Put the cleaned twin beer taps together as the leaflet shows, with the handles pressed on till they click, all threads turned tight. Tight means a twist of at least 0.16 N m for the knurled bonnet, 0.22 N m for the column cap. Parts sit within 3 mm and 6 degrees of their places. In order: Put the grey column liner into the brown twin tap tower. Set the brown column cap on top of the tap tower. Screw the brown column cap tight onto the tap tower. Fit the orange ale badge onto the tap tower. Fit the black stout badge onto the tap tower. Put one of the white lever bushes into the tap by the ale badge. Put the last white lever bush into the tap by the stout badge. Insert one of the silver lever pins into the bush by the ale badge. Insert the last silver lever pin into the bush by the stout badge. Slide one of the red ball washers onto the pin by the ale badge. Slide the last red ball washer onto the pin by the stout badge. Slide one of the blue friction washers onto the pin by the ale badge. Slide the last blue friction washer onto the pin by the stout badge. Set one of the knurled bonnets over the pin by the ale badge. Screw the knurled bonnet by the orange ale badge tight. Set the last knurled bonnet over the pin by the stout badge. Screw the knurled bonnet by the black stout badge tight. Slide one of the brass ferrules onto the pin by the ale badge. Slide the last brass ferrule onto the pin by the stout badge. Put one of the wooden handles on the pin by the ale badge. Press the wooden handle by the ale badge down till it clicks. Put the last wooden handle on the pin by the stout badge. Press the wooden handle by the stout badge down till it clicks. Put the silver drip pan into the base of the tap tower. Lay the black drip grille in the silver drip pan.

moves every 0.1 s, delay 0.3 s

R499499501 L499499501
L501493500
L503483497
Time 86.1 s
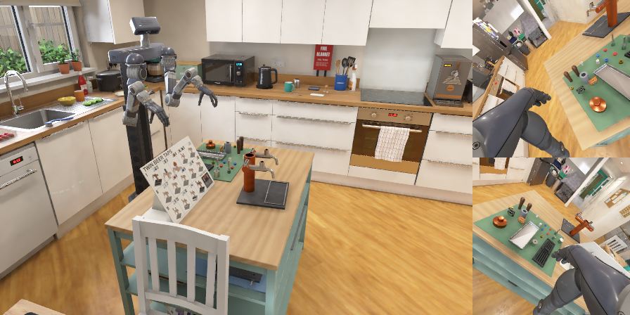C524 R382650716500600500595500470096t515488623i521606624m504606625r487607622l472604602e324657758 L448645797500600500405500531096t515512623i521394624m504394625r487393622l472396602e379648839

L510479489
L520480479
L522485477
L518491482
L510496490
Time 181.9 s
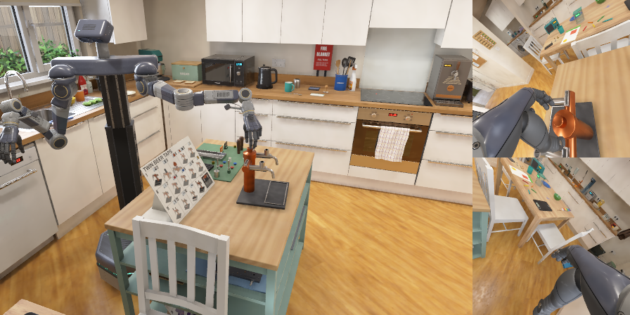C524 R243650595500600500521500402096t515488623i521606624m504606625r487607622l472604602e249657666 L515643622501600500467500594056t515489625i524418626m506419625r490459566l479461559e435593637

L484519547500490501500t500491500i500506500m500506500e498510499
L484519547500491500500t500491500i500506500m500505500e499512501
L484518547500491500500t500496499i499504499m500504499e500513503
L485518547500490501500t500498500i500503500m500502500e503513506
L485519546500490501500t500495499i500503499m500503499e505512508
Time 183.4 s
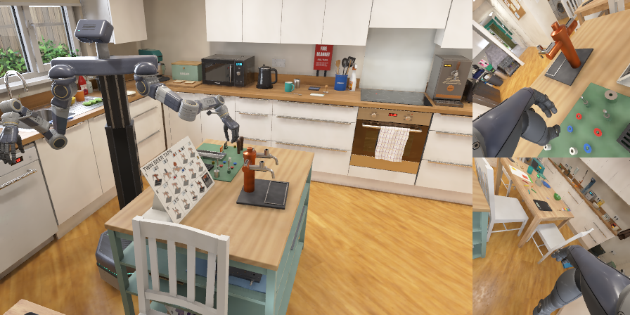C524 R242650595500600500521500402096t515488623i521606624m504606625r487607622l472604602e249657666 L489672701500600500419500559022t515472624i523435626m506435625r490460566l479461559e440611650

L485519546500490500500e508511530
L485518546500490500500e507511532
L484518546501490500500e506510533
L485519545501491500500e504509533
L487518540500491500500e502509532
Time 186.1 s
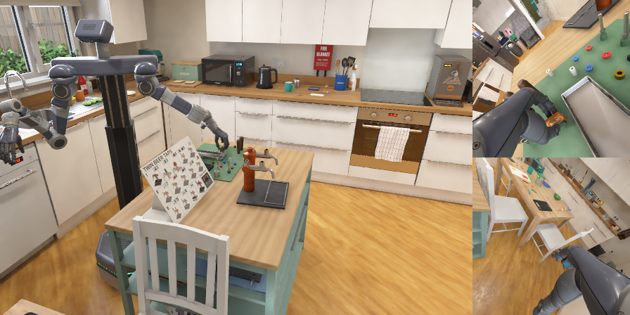C524 R242650595500600500521500402096t515488623i521606624m504606625r487607622l472604602e249657666 L474703742500600500405500532013t515468624i524440626m506439625r490460566l479461559e444626684

Lt500496500i500505499m500506500
Lt500498499i500503499m500501499
Lt501493497i499504498m500501498r500500498l500500499
Lt501489496i498506498m499503497r500500497l501500497
hold
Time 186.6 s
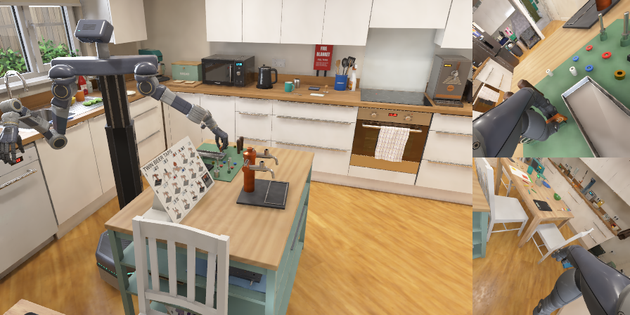C524 R242650595500600500521500402096t515488623i521606624m504606625r487607622l472604602e249657666 L474703742500600500405500532003t515465625i524447626m507446626r490460566l479461559e444626684

Lr500500497
Lr500500497l500500498
Ll500500498
L499498501r500500497l500500498
L499497501r500500497l501499498
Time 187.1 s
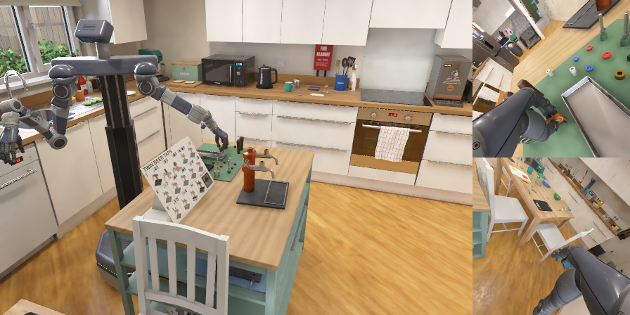C524 R242650595500600500521500402096t515488623i521606624m504606625r487607622l472604602e249657666 L474703742500600500405500532002t515463624i524447626m506446625r490460563l479461556e444626684

L500491500
L500481498i499507497r500499497l500499498
L501471490500500499500
L504463477500499497500e505483471
L507463465501499496500r499499499l500499499e502480459
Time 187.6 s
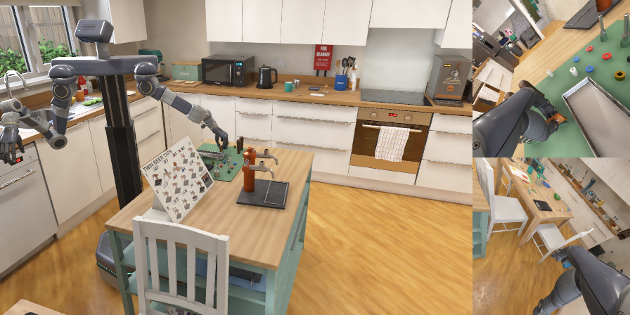C524 R243650595500600500521500402096t515488623i521606624m504606625r487607622l472604602e249657666 L475700742500600500405500532002t515463624i524447626m506446625r491460559l479460553e444625683

L509468457501499496500e496482452
L509472453501498495500e490483450
L509474453500498495500r500499499e486481450
L509474454501499495500e482480453
L510474454501499495500e478478454
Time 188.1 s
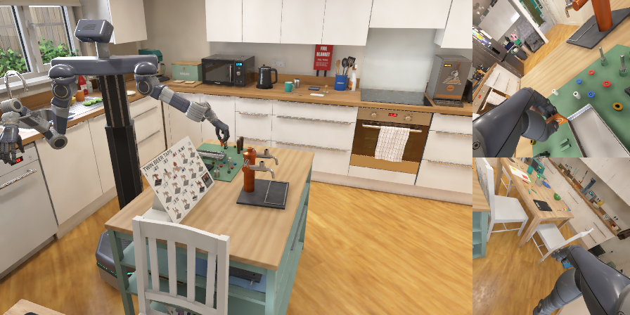C524 R243650595500600500521500402096t515488623i521606624m504606625r487607622l472604602e249657666 L479682725507600502405506531002t515463624i525448625m506445625r490458557l478459551e443616660

L509474454500498495500e474477456
L509473453500498495500e470476459
L509473454501499495500e466475461
L509473454501499495500e463476466
L510474454501498495500e460477470
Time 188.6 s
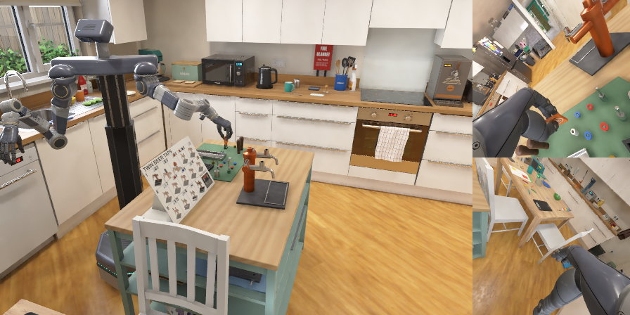C524 R243650595500600500521500402096t515488623i521606624m504606625r487607622l472604602e249657666 L485667699516599504405515527002t515463624i525448625m506445625r490458556l478458551e430603634

L510474454501498495500e459478475
L510475453501499495500e459478479
L510476452501499495500e460478483
L510479452500498495500e463479488
L510481451500498494500e466480492
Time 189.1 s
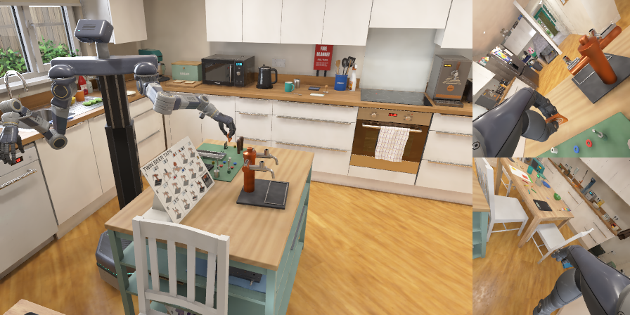C524 R242650595500600500521500402096t515488623i521606624m504606625r487607622l472604602e250656666 L491652672526596507406523525002t515463624i525448625m506445625r490458556l478458551e409590618

L511484450501498494500e470482495
L511487449501499494500e473483496
L511490448501499494500
L511495448501498494500
L512498448501498494500
